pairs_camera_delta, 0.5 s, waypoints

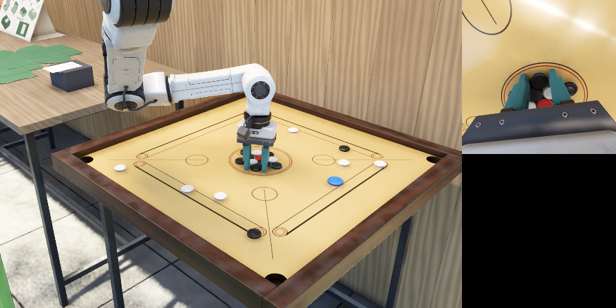R 66 31 1277, -1 89 46, -97 -12 22, 36. Base. Camera 626, 0 -89 -46

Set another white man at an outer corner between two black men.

position x=-1 y=-8 z=-7 rotation rx=+0.0 ry=+0.4 rz=-0.1 grip=+10
